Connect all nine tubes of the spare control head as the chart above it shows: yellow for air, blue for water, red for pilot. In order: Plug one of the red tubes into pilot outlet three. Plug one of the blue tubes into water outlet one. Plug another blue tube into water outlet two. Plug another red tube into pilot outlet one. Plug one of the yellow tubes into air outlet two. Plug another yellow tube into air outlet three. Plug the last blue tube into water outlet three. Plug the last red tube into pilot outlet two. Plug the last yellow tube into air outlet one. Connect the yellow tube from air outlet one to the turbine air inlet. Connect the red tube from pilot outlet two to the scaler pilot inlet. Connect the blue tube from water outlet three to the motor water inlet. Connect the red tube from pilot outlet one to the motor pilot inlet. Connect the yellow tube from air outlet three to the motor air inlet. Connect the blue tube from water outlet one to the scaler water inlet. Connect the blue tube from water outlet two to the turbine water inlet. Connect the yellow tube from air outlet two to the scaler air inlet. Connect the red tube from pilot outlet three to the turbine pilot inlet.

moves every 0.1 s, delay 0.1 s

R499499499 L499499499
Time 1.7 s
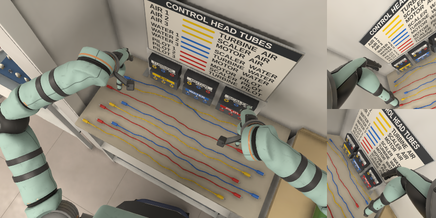C567 R556685314500600500523500597080t513490603i518589604m503590605e607664247 L470666348500600500478500403080t513510603i518411604m503411605e401656306

R499495498e499495499 L499495498e500494497
R499487497e498484495 L499487497e498481491
R499479497501500500500e497476493 L499479496501500500500e498471489
R499475497e497472494 L499474496e499469489
R499475498e496472495 L499475498e501471492
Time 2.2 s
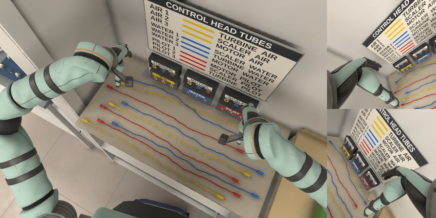C567 R555679313500600500523500597080t513490603i518589604m503590605e606658245 L470659347500600500478500403080t513510603i518411604m503411605e400648303

R500479500e497475497 L500479500e501475494
R500486502e498480498 L500487502e500480496
R500495502499500500500e499489499 L500495503e500489498
hold
hold
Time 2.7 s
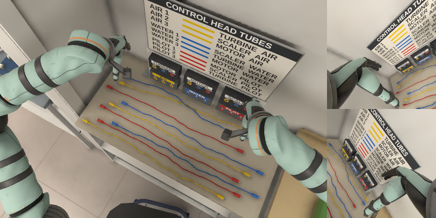C567 R555672314500600499522501597080t513490603i518589604m503590605e605646243 L470652348500600500478500403080t513510603i518411604m503411605e400635299

hold
hold
hold
Li499500500m500504500
Li498500500m500524497
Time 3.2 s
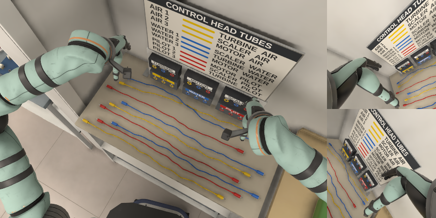C567 R555671314500600500523501597080t513490603i518589604m503590605e605646243 L470652348500600501478501403080t513510603i518411604m503411605e400635299

L500499499499500500500i496500500m501545480
Li496500500m501545466
Lm501527462
Lm500508478
Lm501502490
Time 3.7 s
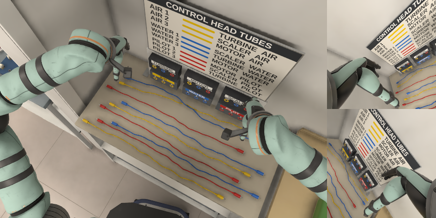C567 R556671314500600499523501597080t513490603i518589604m503590605e605646243 L471652348500600500478500403061t513510603i513412604m505462569e401635299

Lm501501496
hold
L500501499500501500500
L502508500500503502500
L505517502500506505500e504512510
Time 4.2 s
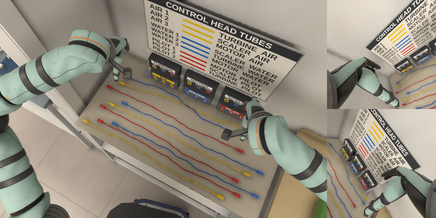C567 R555671314500600500523501597080t513490603i518589604m503590605e605646243 L471653348500600500477500403060t513511603i513412604m506463562e401635299

L509527503500509507500e507520515
L512538503500513508500e508526518
L513547502499516509500e509535521
L514553499499519509500e508542521
L515558496499521508500e507552520
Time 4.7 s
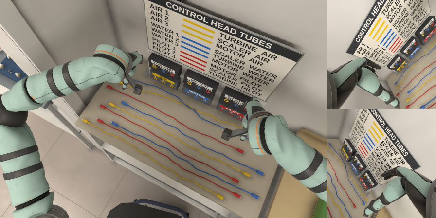C567 R556671314500600500523501597080t513490603i518589604m503590605e605646243 L477674350484599501455493411060t513511603i513412604m506463562e404648307

Re500501501 L514561492500522506500e506560517
L512562489500522504500e503566511
L509561487500521502500e504573505
L506557485501519499500e500577496
L501554484501517497500e497579486
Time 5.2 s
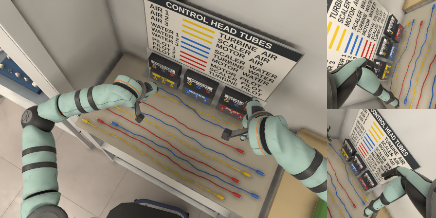C567 R556672314500600500523501597080t513490603i518589604m503590605e605646243 L484708346478597509423488437060t513511603i513412604m506463562e406682315

L495548484502513496500e496576477
L490544485503508495500e495571469
L484540487503505495500e494565462
L479536489503501496500e494558458
L474532490503498498500e495549456
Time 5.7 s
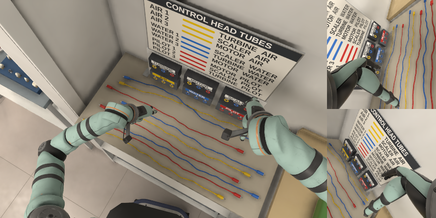C567 R555671314500600500523501597080t513490603i518589604m503590605e605646243 L479734338489598517412498452060t513511603i513412604m506463562e404722301

L472528491503497500500e496540457
L473524492503496501500e497531460
L475520492502495501500e498523466
L479515493501495502500e499516474
L485510495e500510483
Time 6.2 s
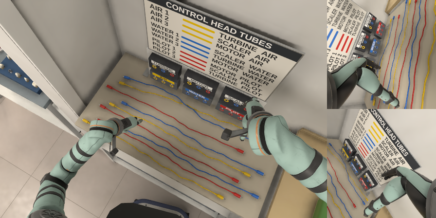C567 R555671314500600500523501597080t513490603i518589604m503590605e605646243 L464748334488597521416502446060t513511603i513412604m506463562e401743277

L492505497500499501500
L498501498500499501500
hold
hold
hold
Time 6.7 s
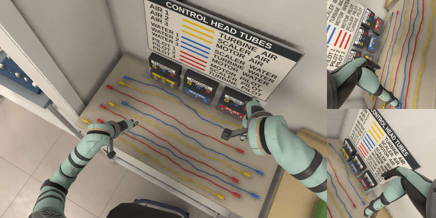C567 R555671314500600499523501597080t513490603i518589604m503590605e605646243 L461750333486597521417500444060t513511603i513412604m506463562e401746272

hold
L499498499
L499497499
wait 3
Rm500498500
Ri498500500m500483498
Ri496500500m500460486
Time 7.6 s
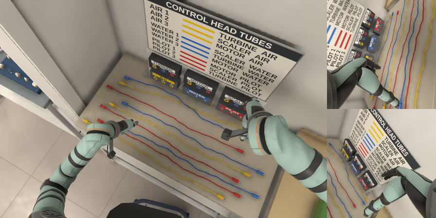C567 R555671314500600500523501597080t513490603i518589604m503589605e605646243 L461750333486597521417500444060t513511603i513412604m506463562e401746273

Ri496500500m501453466
Ri497500500m502466461
Rm502486472
Rm501497488
Rm500500496
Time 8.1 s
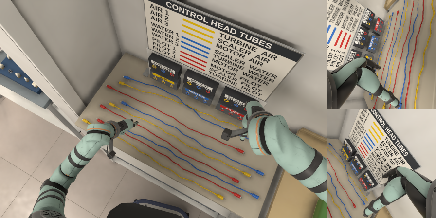C567 R555671314500600500523501597060t513490603i513589604m505537566e605646243 L461750333486597521417500444060t513511603i513412604m506463562e401746273

hold
R498499499m500500499
R495501500500499503500
R488505501499497507500
R480510502497495511500e501507506
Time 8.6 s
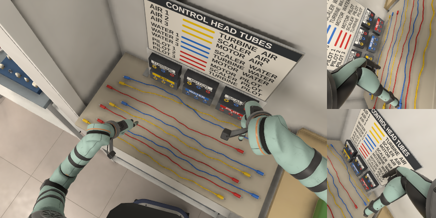C567 R554672314496600499521502598061t513489603i513589604m505537562e605646243 L461750333486597521417500444060t513511603i513412604m506463562e401746273

R473513502496494516500e500508508
R465513502495494522500e501514511
R458512500494494528500e502518511
R453508499492495534500e502522512
R450501498489497541500e502526513
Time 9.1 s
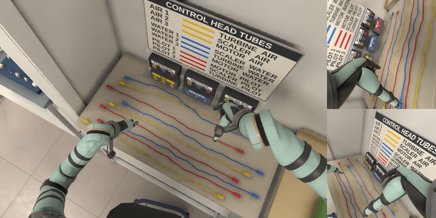C567 R534679315458590487506517598061t513489603i513589604m505537562e605652248 L461750333486597521417500444060t513511603i513412604m506463562e401746272

R450492499486500547500e503531512
R456482502483505553500e503537511
R466472508478509558500e501541511
R480464516472513562500e501545508
R496463525466516565500e498550507
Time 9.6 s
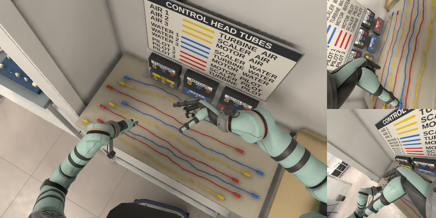C567 R509668317403510476483545587061t513489603i513589604m505537562e606669255 L461750333486597521417500444060t513511603i513412604m506463562e401746273

R512468532458516568500e494554507
R523479536450514570500
R529499536443510572500
R531519533439506573500
R533542528438505572500
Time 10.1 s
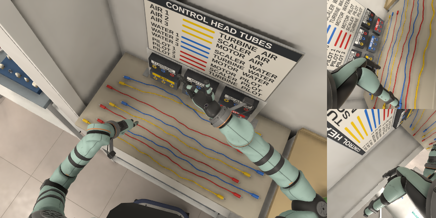C567 R521656338467417546427553543061t513489603i513589604m505537562e602698258 L461750333486597521417500444060t513511603i513412604m506463562e401746272

R533561520440506566500
R533575510444510559500
R532583499448514551500e480543481
R529585488451516544500
R524582477455517538500
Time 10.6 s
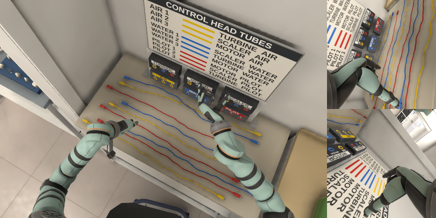C567 R541697346536511593408487537061t513489603i513589604m505537562e590726252 L461750333486597521417500444060t513511603i513412604m506463562e401746272

R519574469459518532500
R514565464463517527500e485523480
R509555462467516522500e485520481
R507545462471514518500e487516483
R505535465476512514500e490513485
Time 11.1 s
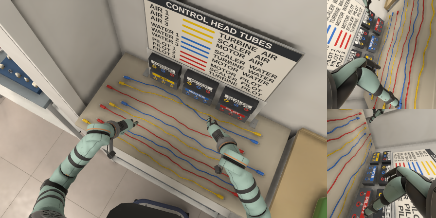C567 R550737327532583546436484575061t513489603i513589604m505537562e583741239 L461750333486597521417500444060t513511603i513412604m506463562e401746272

R504527470480510510500e491510488
R503520476485508507500e493507491
R501513482489506505500e495505493
R501507489493503503500e497503497
R500502495
